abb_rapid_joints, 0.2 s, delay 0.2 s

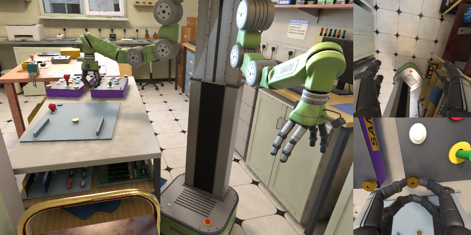R joints 80 2 59 46 132 142 -73, 192 -644 73, 11 7 -99, -50 86 1, 17, tips 19 -15 145, 18 18 146, -18 5 140, -18 -4 141. L joints 38 -11 78 49 113 156 -144, 417 462 139, 0 0 -100, 79 -62 0, 126, tips 18 74 147, 18 -74 147, -18 -74 147, -18 74 147. Torso joints 750. Base. Camera 1109 442 494, -80 -45 -41, -50 86 3
T_ROB_R: MoveAbsJ [80.0,1.8,58.8,46.5,132.3,142.0,-73.3], vmax, fine, tool0;
T_ROB_R: g_MoveTo 17.3;
T_ROB_R: Set_thumb [18.6,-14.9,145.2];
T_ROB_R: Set_index [18.4,18.4,145.7];
T_ROB_R: Set_middle [-18.4,4.8,140.2];
T_ROB_R: Set_ring [-18.4,-3.9,140.5];
T_ROB_L: MoveAbsJ [38.3,-10.9,78.2,48.6,112.7,156.4,-143.7], vmax, fine, tool0;
T_ROB_L: g_MoveTo 126.1;
T_ROB_L: Set_thumb [18.4,74.0,146.6];
T_ROB_L: Set_index [18.4,-74.1,146.5];
T_ROB_L: Set_middle [-18.4,-74.1,146.5];
T_ROB_L: Set_ring [-18.4,74.1,146.5];
Set_torso [750.1];
Set_base [0.0,0.0,0.0];

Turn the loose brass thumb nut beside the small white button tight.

T_ROB_R: MoveAbsJ [80.0,3.2,46.6,63.3,133.7,139.1,-16.4], vmax, fine, tool0;
T_ROB_R: g_MoveTo 2.6;
T_ROB_R: Set_thumb [18.6,26.0,115.8];
T_ROB_R: Set_index [18.4,-37.5,98.2];
T_ROB_R: Set_middle [-18.4,-35.4,105.0];
T_ROB_R: Set_ring [-18.4,36.3,105.3];
T_ROB_L: MoveAbsJ [38.3,-10.8,78.1,48.6,112.7,156.4,-143.6], vmax, fine, tool0;
Set_base [0.0,-0.1,0.0];
